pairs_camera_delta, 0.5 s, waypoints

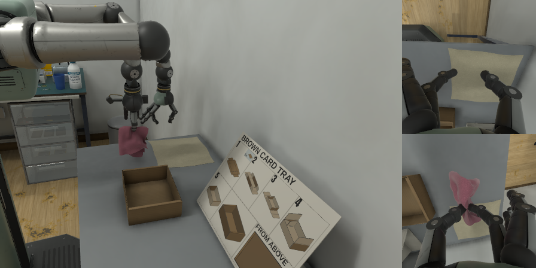R -272 -34 1127, -10 83 54, -29 -55 78, 1, tips 0 -14 145, 23 77 145, 0 5 146, -23 77 145. L -178 -64 1324, -8 89 45, 94 -9 33, 45, tips 0 32 145, 23 -102 129, 0 -30 146, -23 -102 129. Base. Camera 670, 8 -89 -45

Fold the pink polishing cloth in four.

R: position x=+41 y=+14 z=-32 rotation rx=-0.2 ry=+0.0 rz=+0.0 grip=-1 thumb thumb_x=+0 thumb_y=+8 thumb_z=-3 index index_x=+0 index_y=+0 index_z=+0 middle middle_x=+0 middle_y=-11 middle_z=-5 ring ring_x=+0 ring_y=+1 ring_z=+0 | L: position x=+0 y=+0 z=+0 grip=+1 thumb thumb_x=+0 thumb_y=+0 thumb_z=+0 index index_x=+0 index_y=-1 index_z=+0 middle middle_x=+0 middle_y=+0 middle_z=+0 ring ring_x=+0 ring_y=+0 ring_z=+0 | base forward=+0 left=+0 turn_left=+0.0
